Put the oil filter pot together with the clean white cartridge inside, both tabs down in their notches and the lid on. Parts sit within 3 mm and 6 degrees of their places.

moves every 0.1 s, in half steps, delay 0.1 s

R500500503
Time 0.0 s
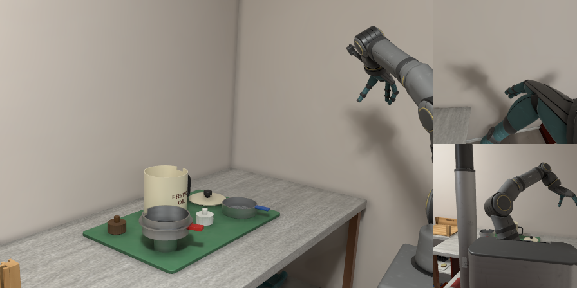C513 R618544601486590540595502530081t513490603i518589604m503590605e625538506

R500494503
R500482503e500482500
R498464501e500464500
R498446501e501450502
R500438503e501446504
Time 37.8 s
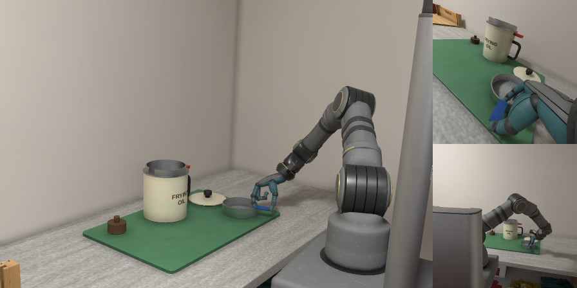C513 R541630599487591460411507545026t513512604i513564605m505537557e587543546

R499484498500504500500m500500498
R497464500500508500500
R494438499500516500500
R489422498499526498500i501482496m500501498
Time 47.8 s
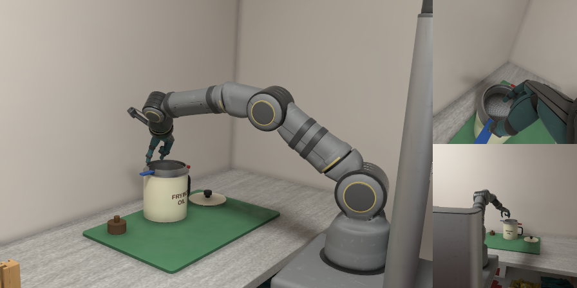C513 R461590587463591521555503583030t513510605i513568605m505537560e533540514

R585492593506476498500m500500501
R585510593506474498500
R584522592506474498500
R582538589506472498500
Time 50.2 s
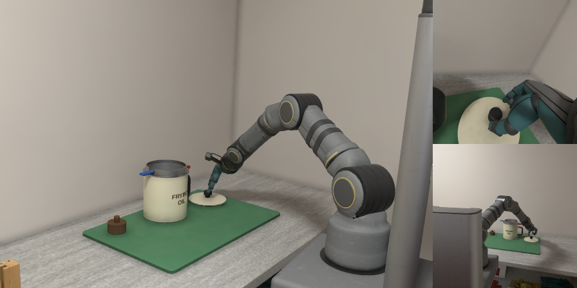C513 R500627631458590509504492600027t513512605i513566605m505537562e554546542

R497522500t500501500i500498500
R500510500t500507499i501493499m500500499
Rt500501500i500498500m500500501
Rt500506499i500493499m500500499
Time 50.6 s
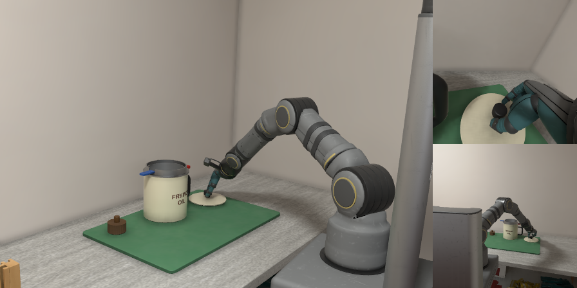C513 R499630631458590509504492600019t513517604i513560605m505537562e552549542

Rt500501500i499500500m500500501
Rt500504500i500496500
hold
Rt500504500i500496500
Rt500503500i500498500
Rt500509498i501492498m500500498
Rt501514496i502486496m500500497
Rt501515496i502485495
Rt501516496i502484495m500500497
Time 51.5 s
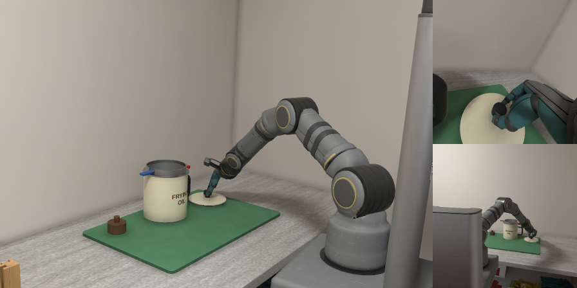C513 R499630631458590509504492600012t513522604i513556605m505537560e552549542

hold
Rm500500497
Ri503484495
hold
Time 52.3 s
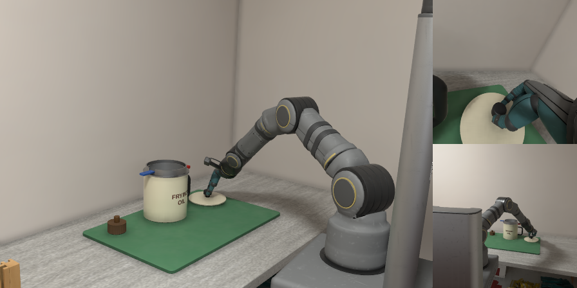C513 R499629631458590509504492600011t513522604i513556605m505537555e552549542

R512418486500506500500
R518396481500510500500e529434463
R523380478500512500500t502516495m500501499e533430455
R524370475500514500500e536430448
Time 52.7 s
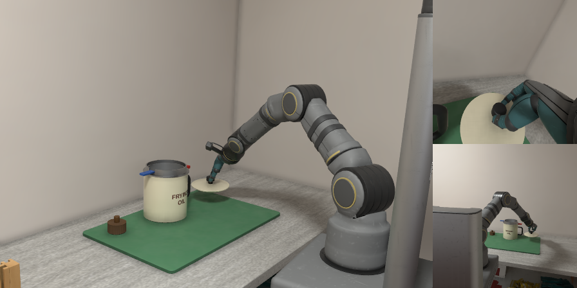C513 R502615629459590511508491599011t513522604i513556605m505537553e554540538

R522368469500514500500
R517368462500514500500
R508374454500516500500
R483396440497516500500
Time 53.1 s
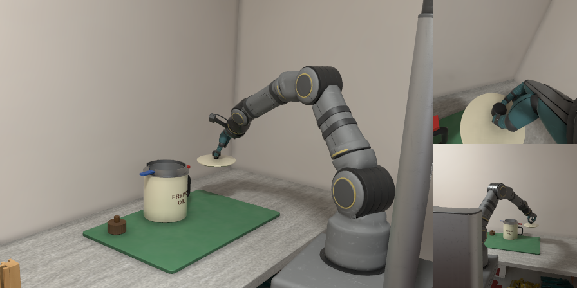C513 R505592623460590515517491598012t513522604i513556605m505538553e560529528

R451424429497516500500
R419464423497516500500
R398496424500516500500
R387516430500514500500
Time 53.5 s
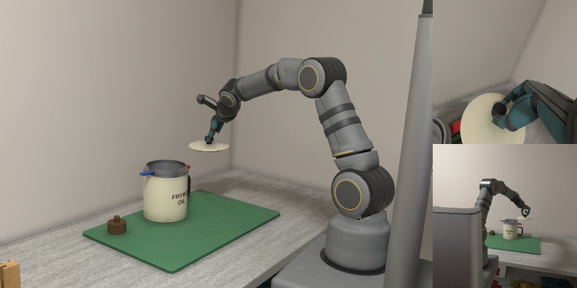C513 R497580611461590518527492596012t513522604i513556605m505538553e559523518

R383524435500514500500
R391522442500512500500
R403518448500510500500
R424512459500508500500
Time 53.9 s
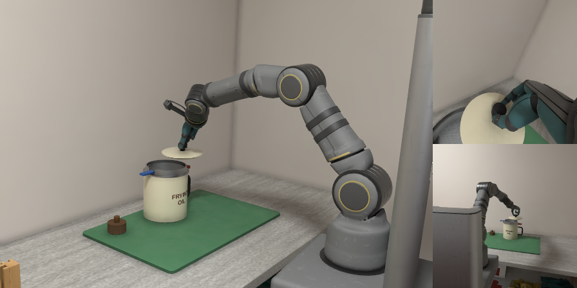C513 R477584600463590521534492594012t513522604i513556605m505538553e548527515

R446506471e468526504
R469502486
hold
hold
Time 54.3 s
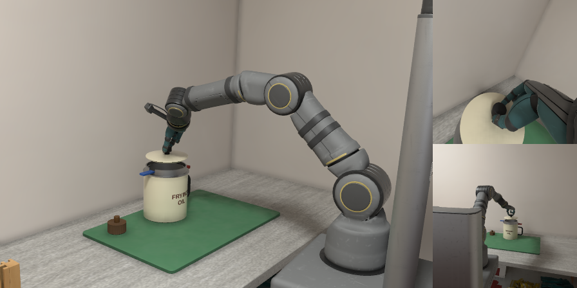C513 R468585595464590522537492593012t513522604i513556605m505538553e541532515

hold
hold
hold
hold
hold
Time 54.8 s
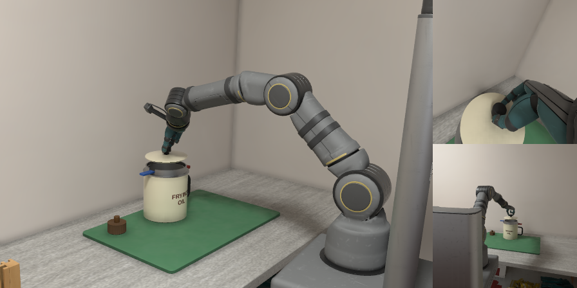C513 R468585595463590522537492593012t513522604i513556605m505538553e541533516

Rt503516495
hold
hold
R501510502497502502500
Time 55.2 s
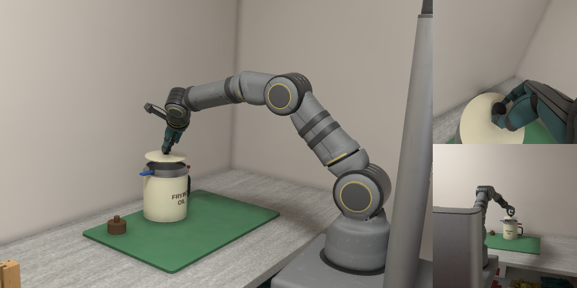C513 R468585595463590522537492593012t514522604i513556605m505538553e541533516

R501520502495502504500
R501526502
R501522502497500502500
R501520502
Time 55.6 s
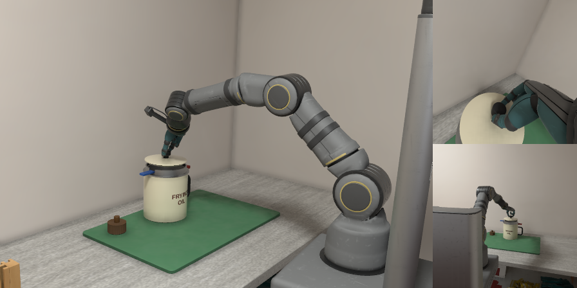C513 R468589595462590521538495592012t514522604i513556605m505538553e541533516

R500518500
hold
R500504500
hold
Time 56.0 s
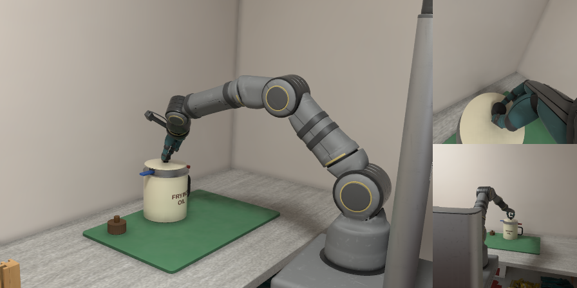C513 R467591595462590520538496592012t514522604i513556605m505538553e540534516

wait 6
Rt501508498i501492498
R501496502t499500500i500499500
Rt500499500i500501500
R500494500t500499500i500502500
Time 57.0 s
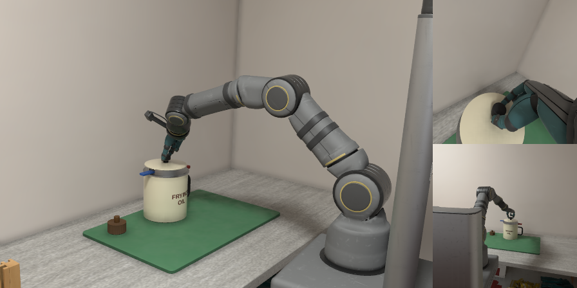C513 R467591595462590520538496592014t513521605i513556605m505538553e540534516

R500494500t500499500i500502500
R500490500t500498500i500503500
R501480502t500494500i500506500m500499503
R504466499t500498500i500502500m500499506
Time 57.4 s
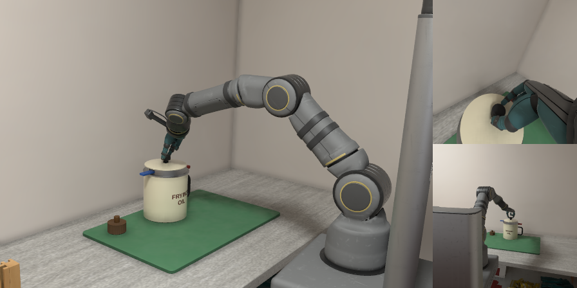C513 R467590595462590520538496592017t513519605i513560605m505538553e540534516

R513450490t500494500i500506500m500499506
R524436479t500489500i500510500m500500505
R541432464t500486500i500514500m500500504
R553434455
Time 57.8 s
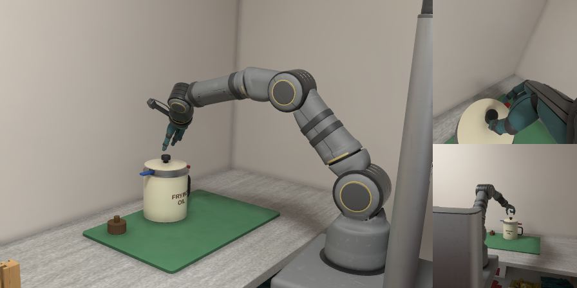C513 R470581593462590520538496593030t513510605i513569605m505536560e543531515

R558444451
R553456455m500500501
R542470463
R531482474
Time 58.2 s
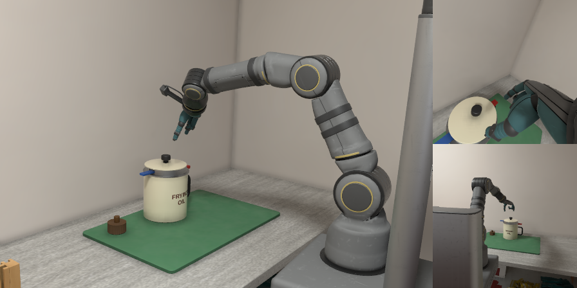C513 R479572584461590520538495593042t513502605i513576605m505536562e553522508

R516490485t499500500
hold
hold
hold
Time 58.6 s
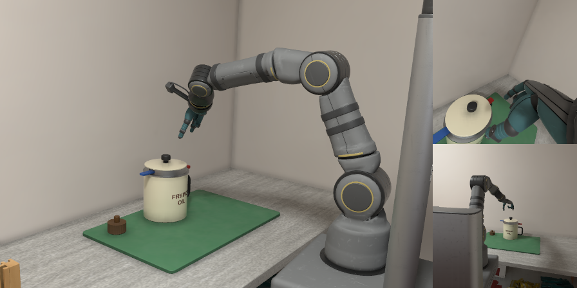C513 R482570582462590520538496592042t512502605i513576605m505536562e558519505

hold
R501500502
hold
hold
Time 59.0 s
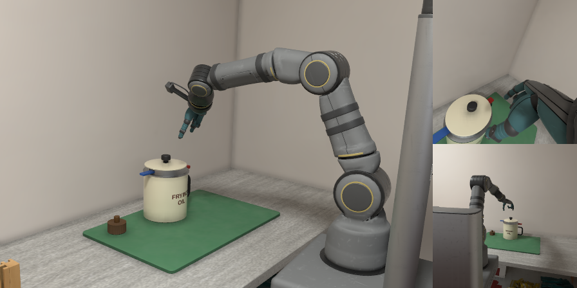C513 R482570582462590520538496592042t512502605i513576605m505536562e558519505

hold
hold
hold
hold
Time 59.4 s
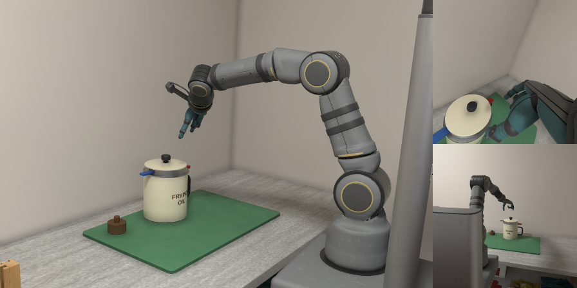C513 R482570582462590520538496592042t512502605i513576605m505536562e558519505

done
